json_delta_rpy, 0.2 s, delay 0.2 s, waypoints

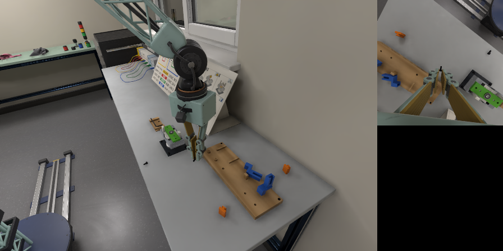R 909 -333 75, 0 0 -100, -46 89 0, 9. Base. Camera 696 -780 557, 32 75 -58, 89 -45 -8

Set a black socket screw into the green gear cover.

{"arm": {"position": {"x": -4.7, "y": 10.1, "z": 70.6}, "rotation": {"roll": 3.6, "pitch": -5.3, "yaw": 3.5}, "grip": 0.00}, "base": {"forward": 0.1, "left": -0.6, "turn_left": 0.0}}
